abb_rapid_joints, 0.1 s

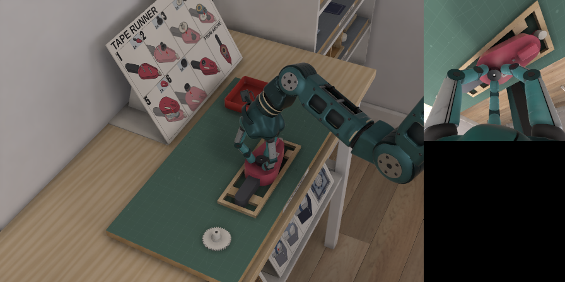R joints 2 11 94 25 -74 141, 498 30 75, -1 0 -100, -80 -60 0, 28, tips 0 -22 153, 20 11 153, -19 11 153. Torso joints 766. Camera -172 821 1098, 53 -50 -68, -71 -70 -3
MoveAbsJ [2.2,11.4,93.5,25.2,-73.9,140.8], vmax, fine, tool0;
g_MoveTo 28.3;
Set_thumb [0.0,-22.0,152.9];
Set_index [19.9,11.5,152.8];
Set_middle [-19.4,11.2,152.8];
Set_torso [766.3];

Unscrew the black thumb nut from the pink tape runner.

MoveAbsJ [-1.7,9.1,96.5,10.2,-66.6,165.0], vmax, fine, tool0;
g_MoveTo 9.9;
Set_thumb [0.0,-19.1,152.8];
Set_index [17.1,9.6,152.6];
Set_middle [-16.8,9.6,152.4];
